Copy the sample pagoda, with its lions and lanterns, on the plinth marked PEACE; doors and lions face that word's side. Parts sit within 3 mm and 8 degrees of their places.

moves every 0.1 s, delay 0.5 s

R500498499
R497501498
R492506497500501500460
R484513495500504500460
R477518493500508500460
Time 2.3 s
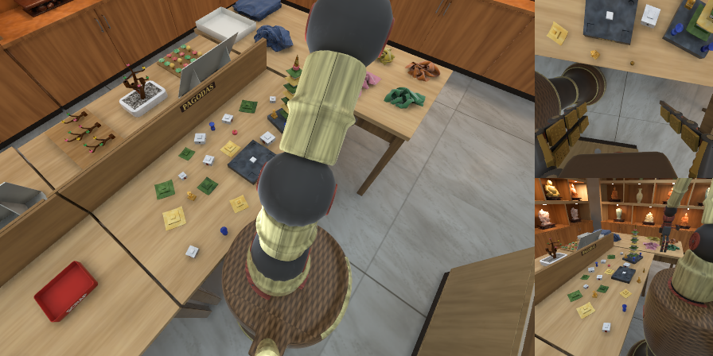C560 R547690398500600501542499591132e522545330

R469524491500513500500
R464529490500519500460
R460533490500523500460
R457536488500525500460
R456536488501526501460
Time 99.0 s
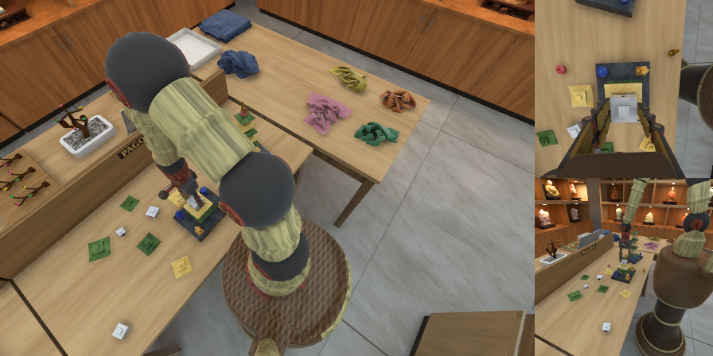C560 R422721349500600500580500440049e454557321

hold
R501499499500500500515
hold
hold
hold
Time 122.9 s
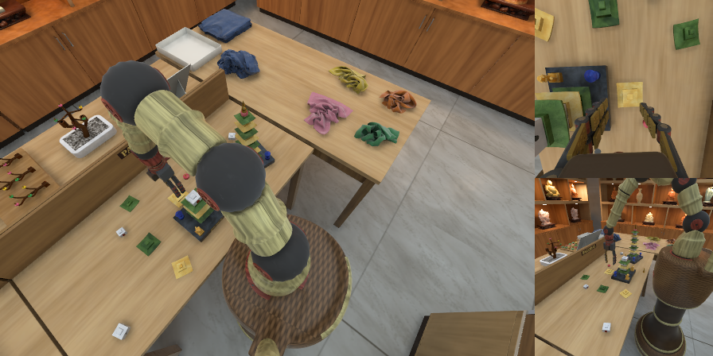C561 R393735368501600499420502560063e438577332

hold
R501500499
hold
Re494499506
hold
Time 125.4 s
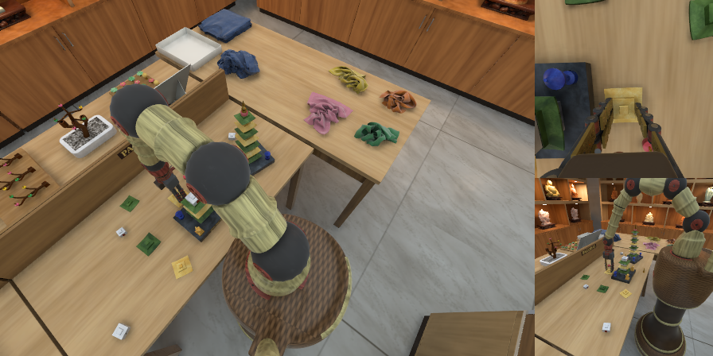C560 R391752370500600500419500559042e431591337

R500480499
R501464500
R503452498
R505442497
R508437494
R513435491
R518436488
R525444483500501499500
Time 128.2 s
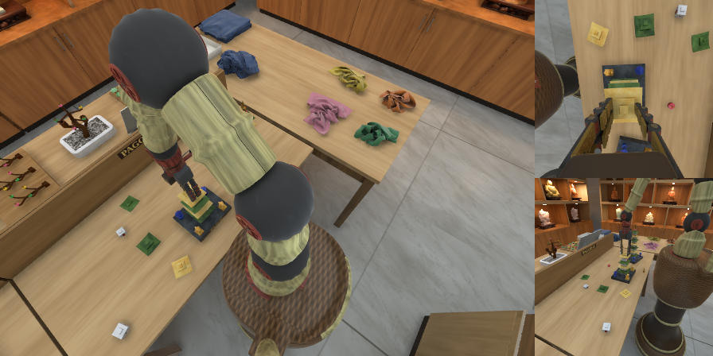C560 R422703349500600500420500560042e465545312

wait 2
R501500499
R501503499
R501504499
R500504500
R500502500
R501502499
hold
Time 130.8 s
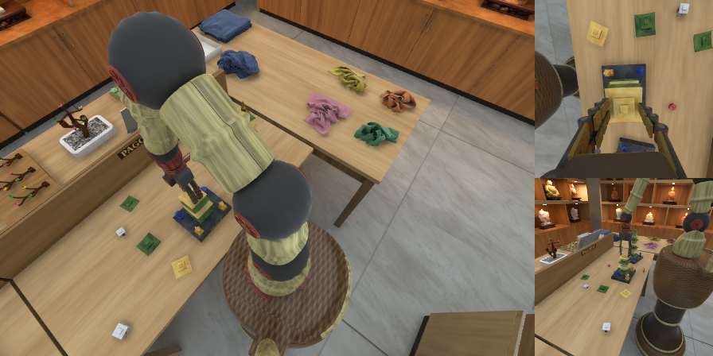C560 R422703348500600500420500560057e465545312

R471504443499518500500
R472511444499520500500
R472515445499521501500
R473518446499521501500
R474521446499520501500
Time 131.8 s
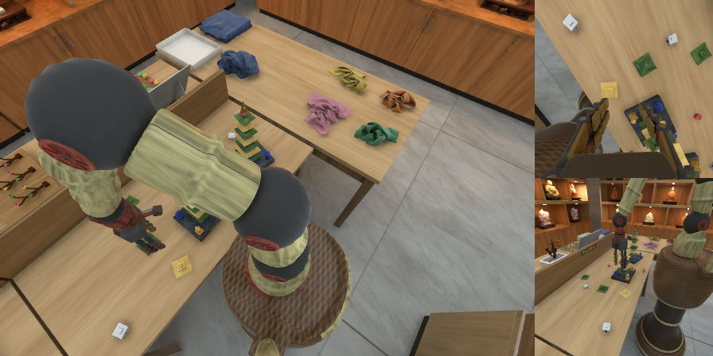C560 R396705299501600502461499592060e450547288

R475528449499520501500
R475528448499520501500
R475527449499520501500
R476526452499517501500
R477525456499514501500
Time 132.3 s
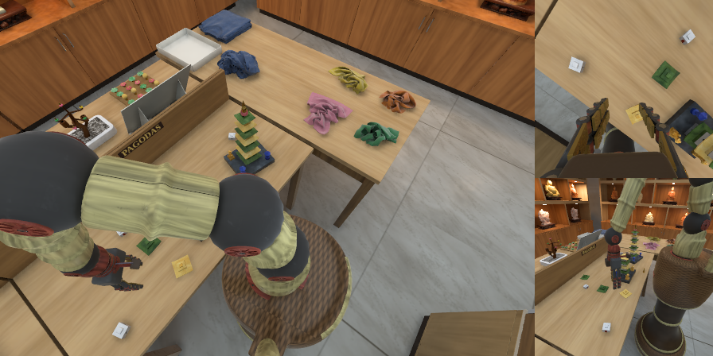C560 R382719272501600501497499600060e435559274

R481524464499509502500
R486523472499505502500
R492519482499502501500
R495515490
R498512496
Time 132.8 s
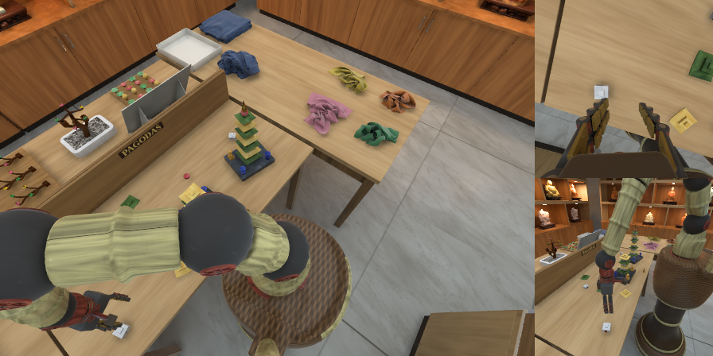C560 R370733246501600501529499596060e423574259

R500509499
hold
R501500501
hold
hold
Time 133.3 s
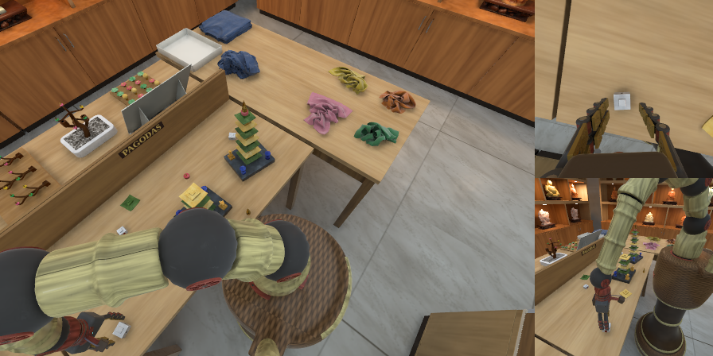C560 R365743237501600501534499594060e418584253

hold
hold
Re494500499
R502497501
hold
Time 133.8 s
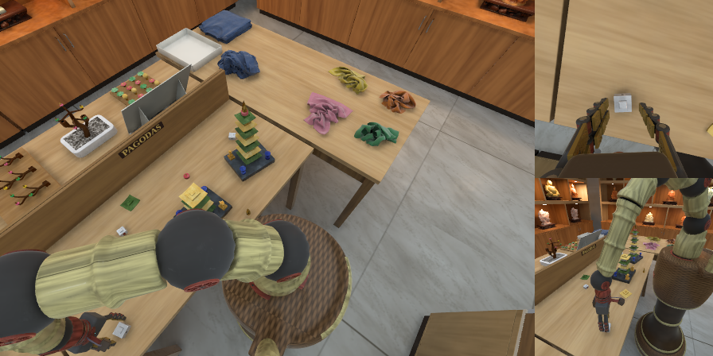C560 R365745237500600500533500594060e417586253

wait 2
R502505499
R502511498
R502516499
R501515500500500501485
R501512500
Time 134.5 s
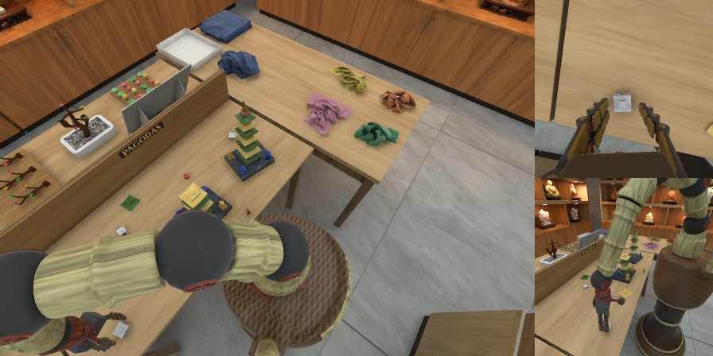C560 R365744237500600500533500594060e417585253

R501507500
R502503501
hold
hold
R501498500500500500480
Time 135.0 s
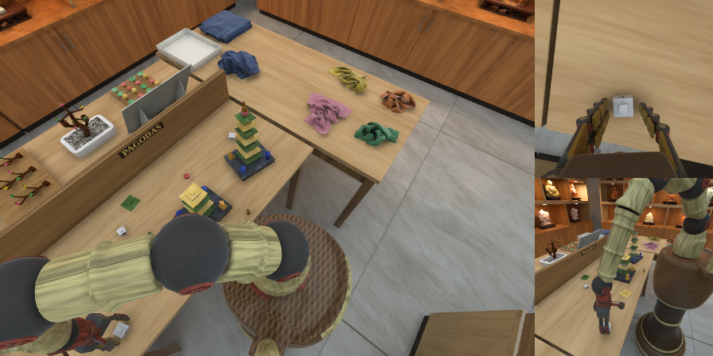C560 R365752236500600500533500594060e415591252

hold
hold
hold
hold
hold
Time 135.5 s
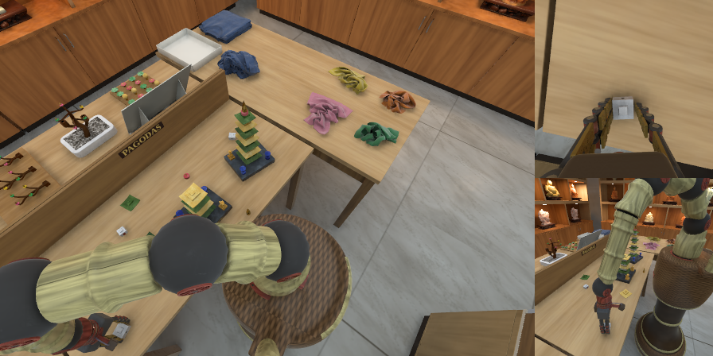C560 R365753236500600500533500594042e414592251

R502490501
R503481504
R507472514500499500500
R514468525500497500500
R521467538499493500500
R525469547500488499500
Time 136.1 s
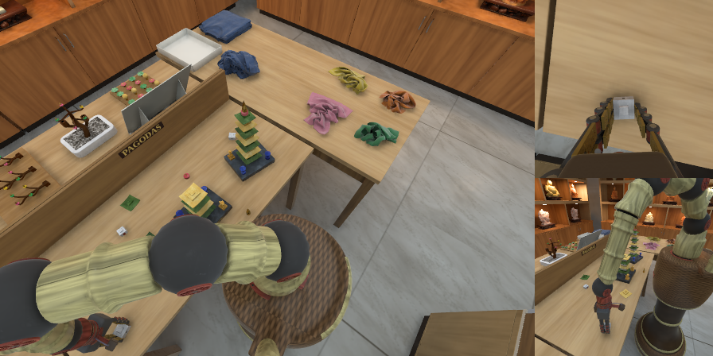C560 R365753236500600500533500594039e415591252

R528472552500484499500
R528473552501481499500
R528474552501480499500
R529474552501479499500
R529474553501479499500
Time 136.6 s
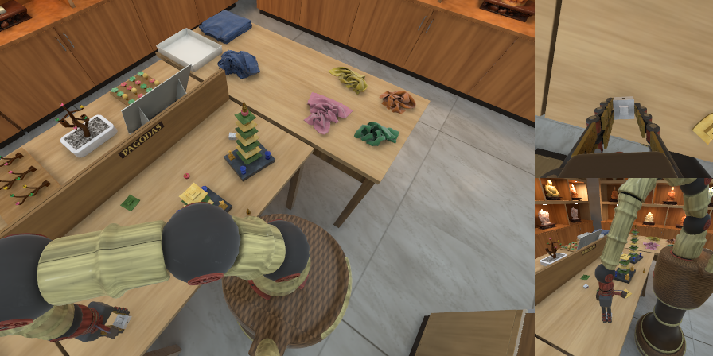C560 R371739249499600499527501596039e422575262

R529473553501480499500
R528473554500480499500
R528473553500479500500
R528474553501479500500
R528474553501479500500
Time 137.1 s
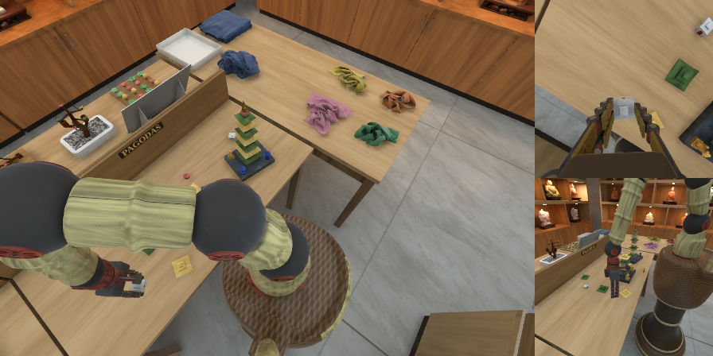C560 R385726276499600499492501600039e433561279

R528474553501479499500
R528473554501480499500
R528473554501480499500
R528474553501480499500
R526476551501483500500
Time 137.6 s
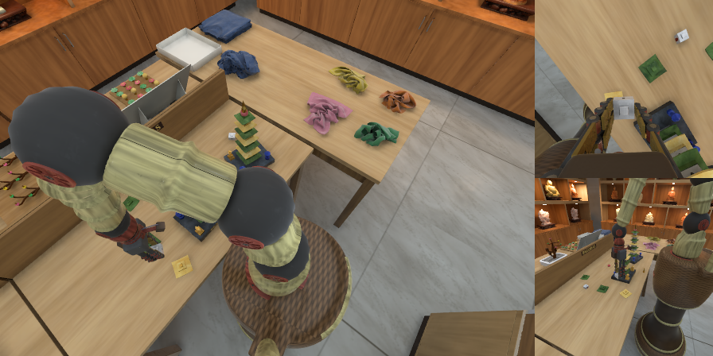C560 R399713303499600499456501590039e448550294

R524478548501487500500
R522483542501492499500
R518490535502495499500
R512500524
R507507515
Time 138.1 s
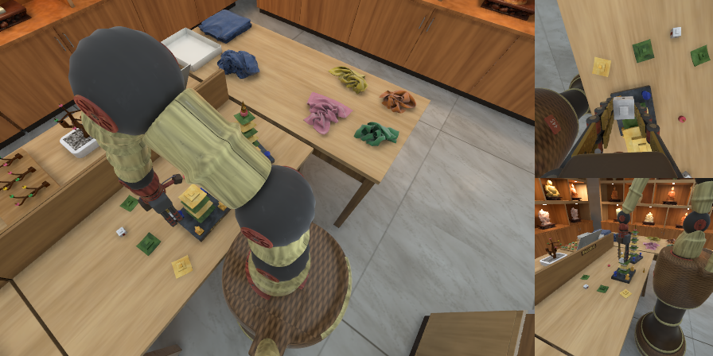C560 R413700331499600499427500569039e464542304

R503509507
R501507501
R501503499
R501500499500500500500
hold
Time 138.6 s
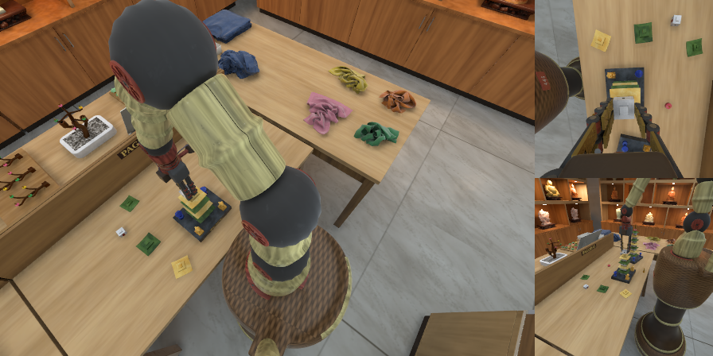C560 R421696348499600500420500560039e468542309

hold
hold
hold
R501498499
hold
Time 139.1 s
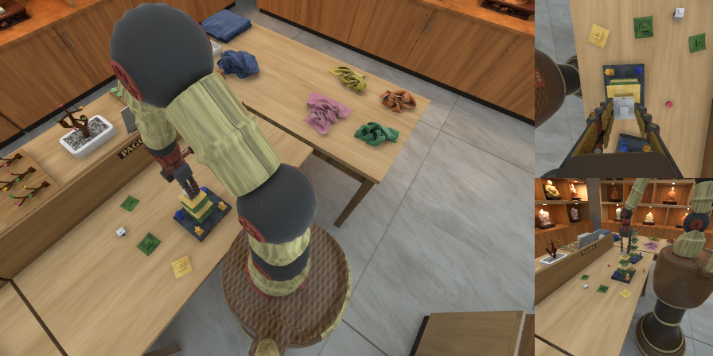C560 R422699349500600500420500560039e467543311

R500498499
hold
hold
hold
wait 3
R502501499
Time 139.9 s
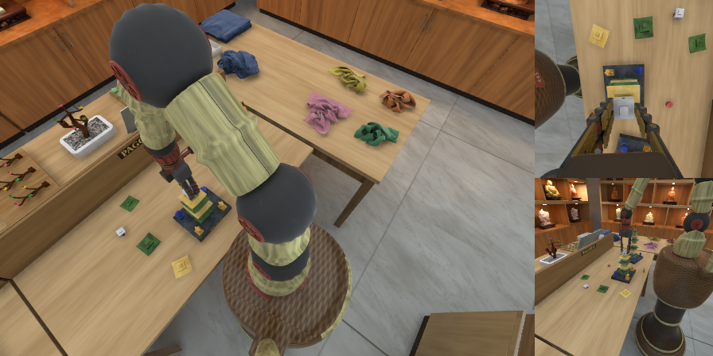C560 R422699349500600500420500560039e466543311

R502503499
R502504499
R501504500
R501503500
R501502499
R501500499
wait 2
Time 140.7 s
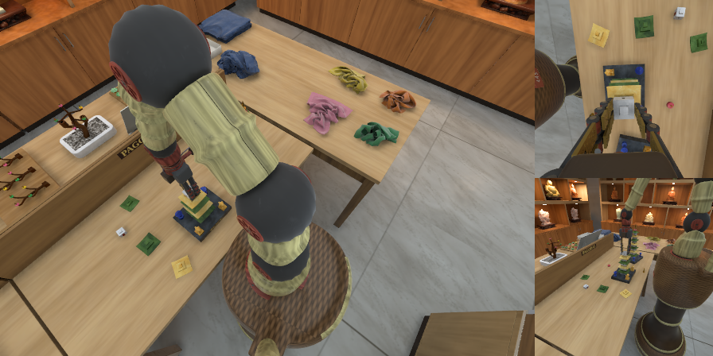C560 R422700349500600500420500560039e465544312

R501500499500500500515
hold
hold
hold
hold
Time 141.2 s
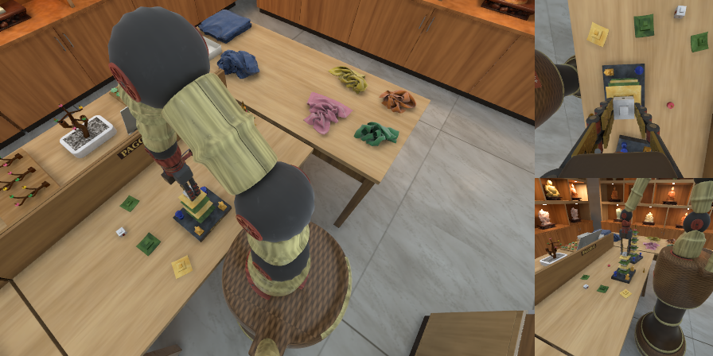C560 R422701349500600500420500560039e465544312

hold
hold
hold
hold
hold
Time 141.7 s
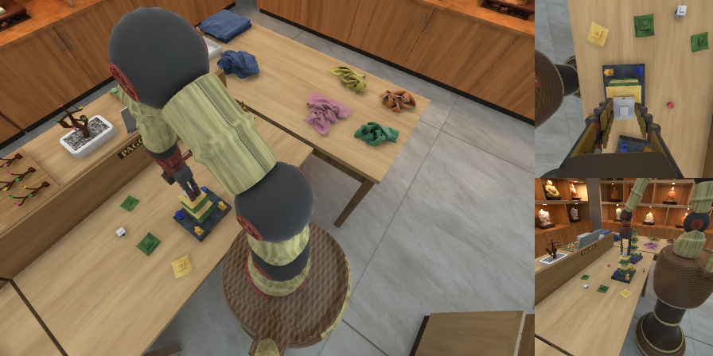C560 R422702349500600500420500560048e465544312

R501491499
R499484498
R492478494
R484477489500499500504
R474484483
R468494478
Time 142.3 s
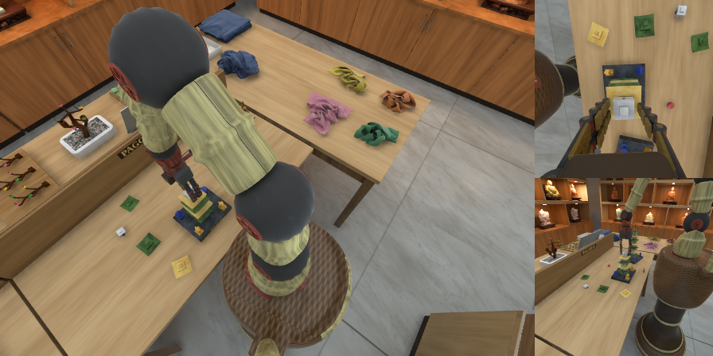C560 R422701349500600500420500560054e466544311

R463509476499499500500
R461521475499498500500
R461532475
R462537475500498501500
R464541475
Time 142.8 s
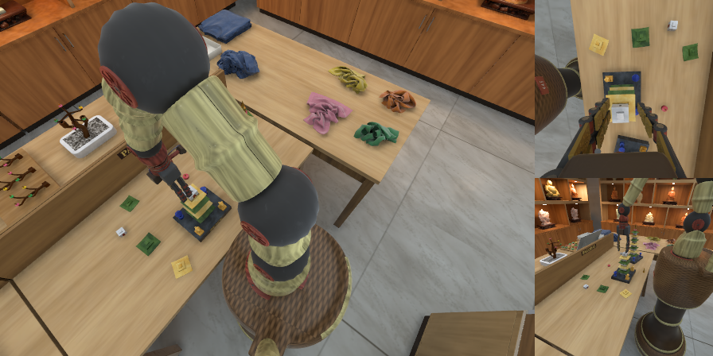C560 R411693343500600501420500560058e464541305

R465542476500498502500
R466543477
R467543478499498502500
R469543479
R472540481500499501500
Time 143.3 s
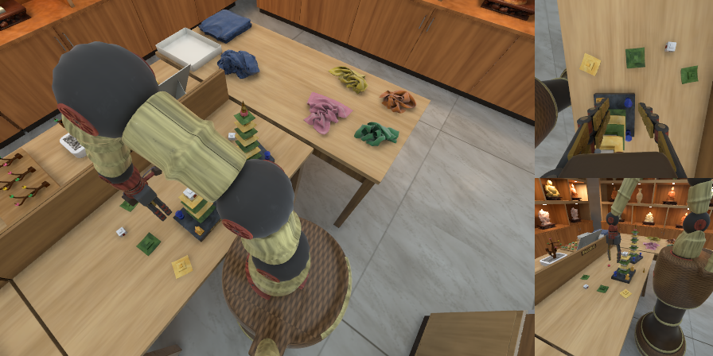C560 R392709329501600500418501557058e445553305

R478535485500499501500
R484529489
R491522494
R496516497
R499511499
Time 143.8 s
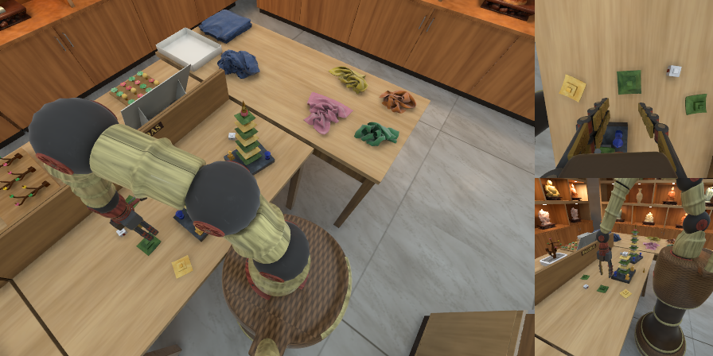C560 R374732318501600500417501555058e425572302

R501508500
R501504501
hold
hold
R501498500
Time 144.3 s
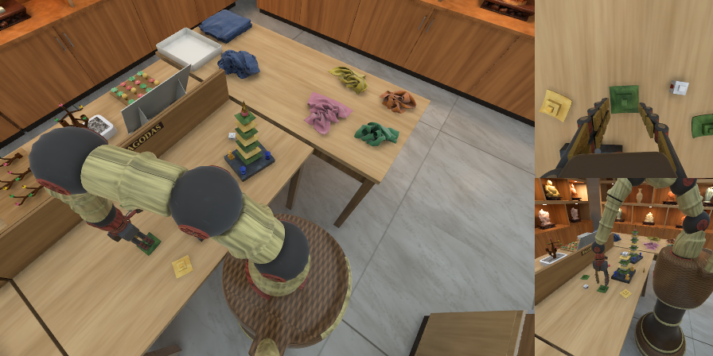C560 R369744314501600500416501555058e418582301

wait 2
R501504501
R501509501500499500500
R501512500
R501511500500500501486
R502509500
R502507501
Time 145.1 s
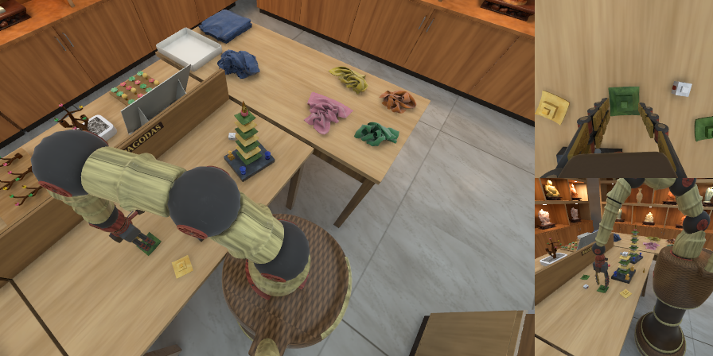C560 R369745314500600500416500555058e417584301

hold
hold
R501498500
R501498500500500500484
hold
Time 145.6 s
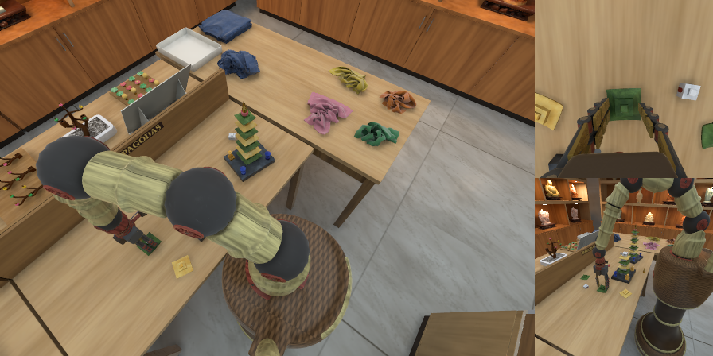C560 R369752314500600500416500554058e415589302

hold
hold
hold
hold
hold
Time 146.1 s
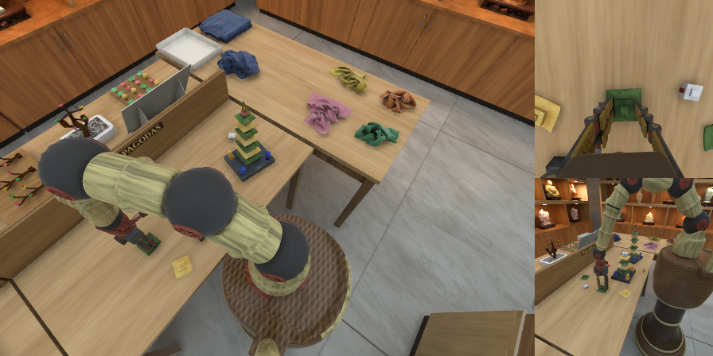C560 R369752314500600500416500554038e415589302

hold
hold
hold
R502498501
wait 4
R502490501
R503480502
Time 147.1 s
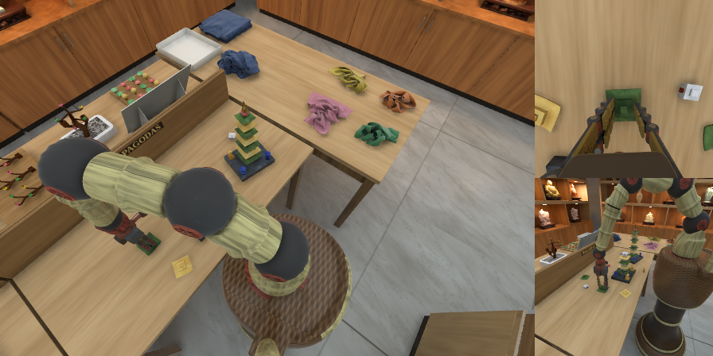C560 R369752314500600500416500554037e415589302

R508466505
R516457509
R523449514500501500500
R529445518
R533444520500502499500
R534445521
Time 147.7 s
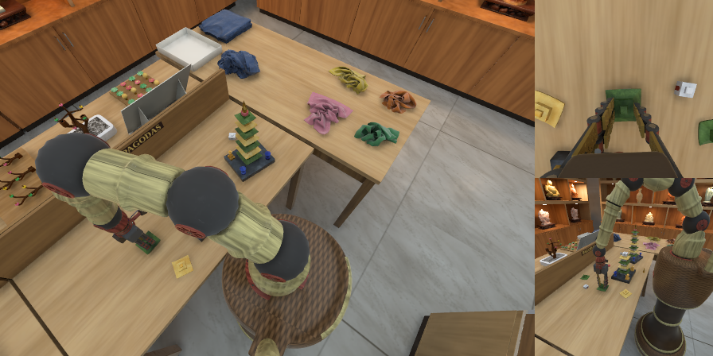C560 R371745315500600500416500554037e419583302

R534446522500502499500
R534446522
R535446522500502499500
R537448523
R538451525500502499500
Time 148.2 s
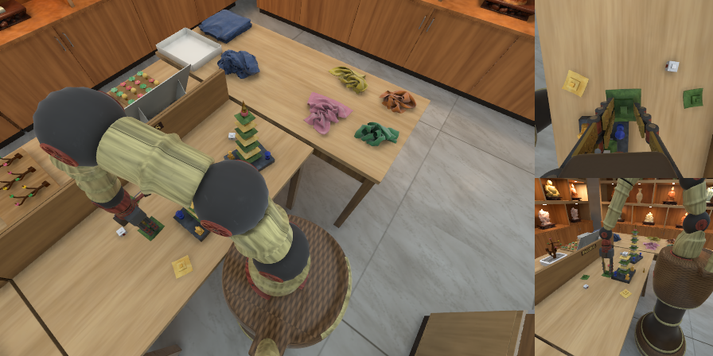C560 R384718324499600500417499556037e437560304

R540457525
R538469524500501498500
R537482523500501498500
R533498522
R530508519
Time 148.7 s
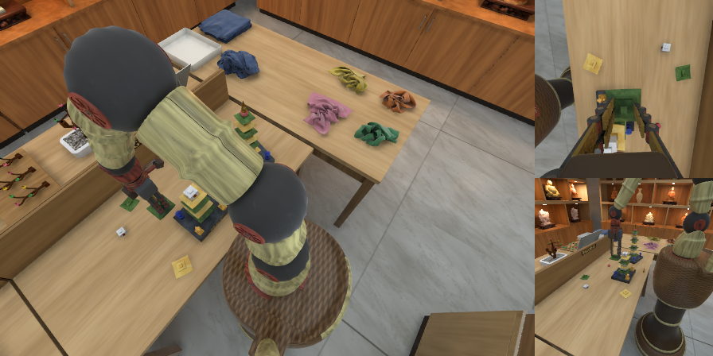C560 R402692336498600500419499559037e462542303

R521514513
R512515506
R505513502
R502509500
R501503499
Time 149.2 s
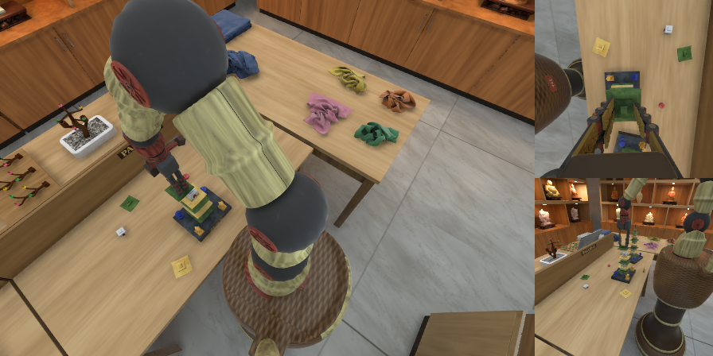C560 R419685348499600500420500560037e473537304

hold
hold
hold
hold
hold
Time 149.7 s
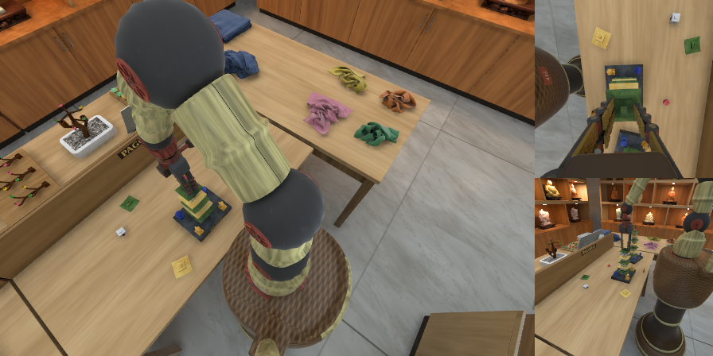C560 R422692349500600500420500560037e471540307

hold
R501499499
hold
hold
hold
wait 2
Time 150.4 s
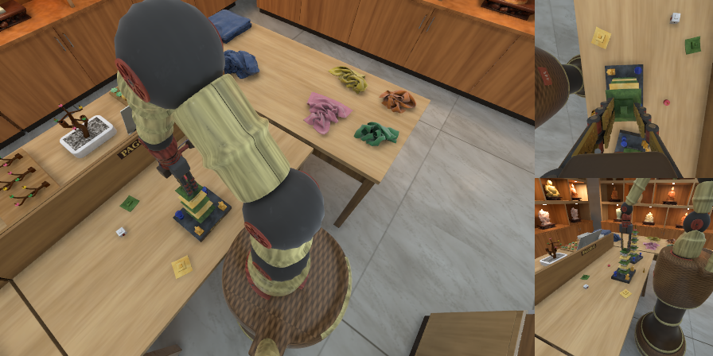C560 R422692349500600500420500560037e471540307

hold
R500500499500501500500
R500502499
R500504499
R501504500
R501503500
R501501499
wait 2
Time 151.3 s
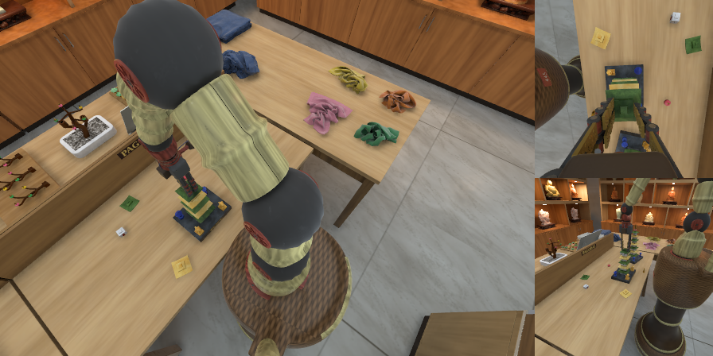C560 R422693349500600500420500560037e470541308

R501498500
hold
R501499500500500500515
hold
hold
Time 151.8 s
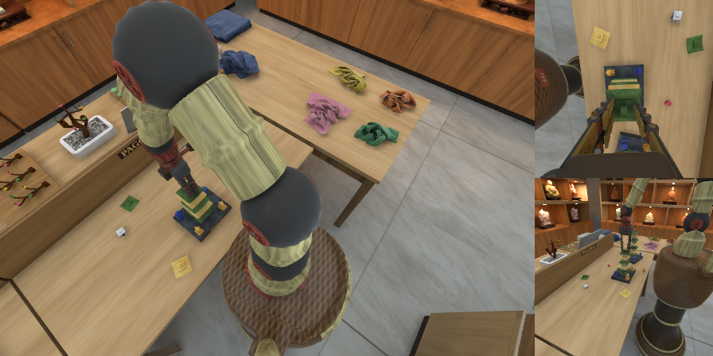C560 R422695349500600500420500560037e469541308

hold
hold
hold
hold
Re496497504
hold
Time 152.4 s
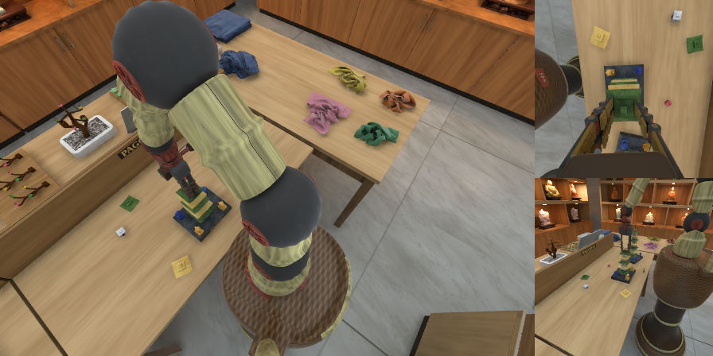C560 R422695349500600500420500560050e469541308

hold
hold
hold
hold
R502498499
hold
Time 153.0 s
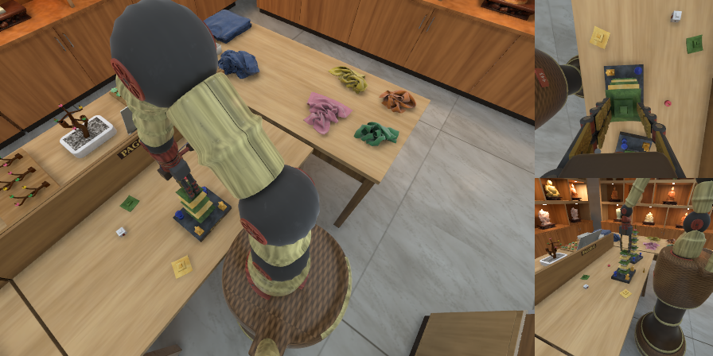C560 R422695349500600500420500560052e468541309

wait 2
R501492501
R502484504
R504479513
R506479525500500501503
R509484540
R511490552
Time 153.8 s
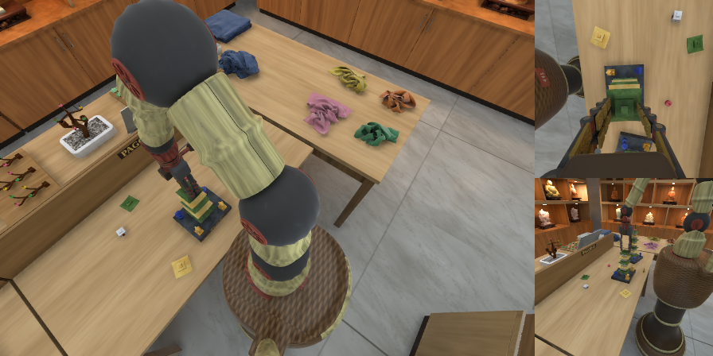C560 R422694349500600500420500560052e469540308

R513500558
R513509559
R513517558
R513521556
R513526554501501499500
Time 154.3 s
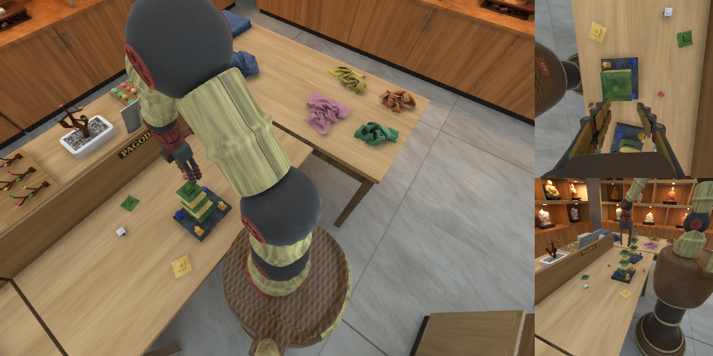C560 R425685365499600500420499560052e473539313

R513528553502504499500
R512531552503512499500
R511532551504519498500
R511533550504524497500
R511533550504526496500
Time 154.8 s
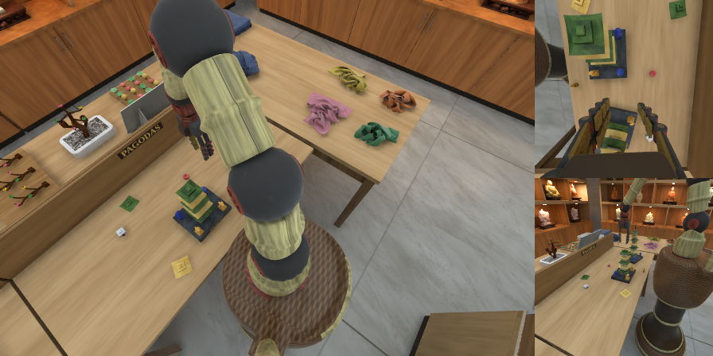C560 R431695395500600499421501561055e470550333

R511534549504526496500
R512535549504526496500
R511534549503526496500
R511533548503526496500
R509531542503523496500
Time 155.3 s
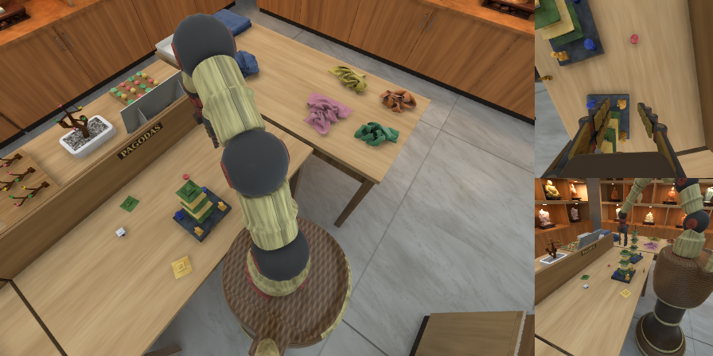C561 R437712422504600501445501583055e467569353

R508528536503519497500
R507525529502513498500
R505523522502509499500
R503520514
R502516508
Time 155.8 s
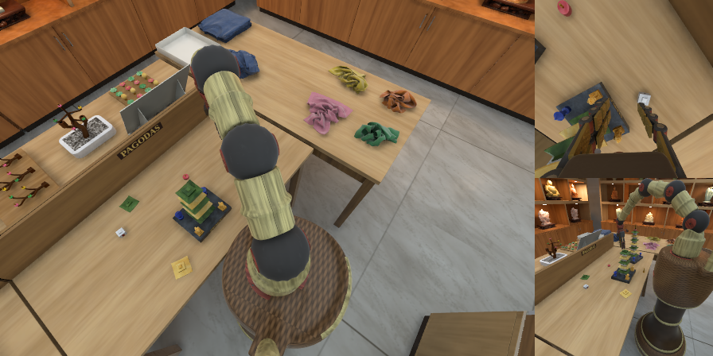C561 R443730447512599500487502599055e466596370

R501511503501500500500
R500507499
R500503499
hold
hold
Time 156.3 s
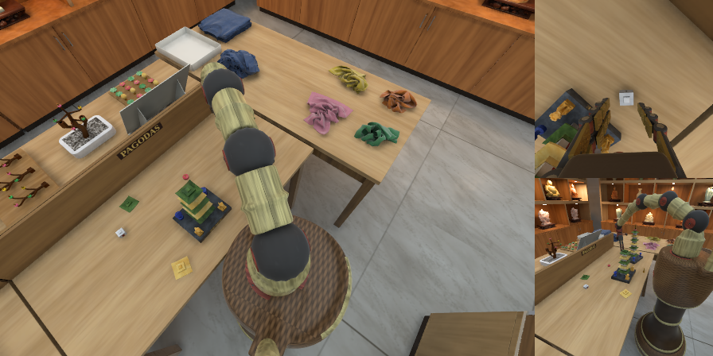C561 R445742458514599499502501600055e466613377

hold
hold
R500498498
R500497497
R500497497
hold
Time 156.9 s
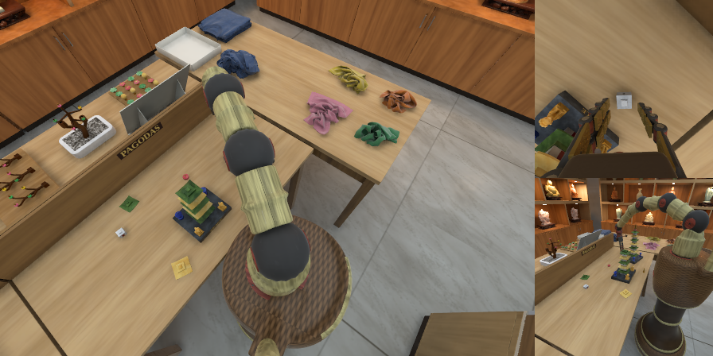C561 R445745459514599499502500600055e466616377

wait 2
R500497499500505500500
R500496499500511501500
R501495498501518502500
R501495498501525502500
R501495498501531502500
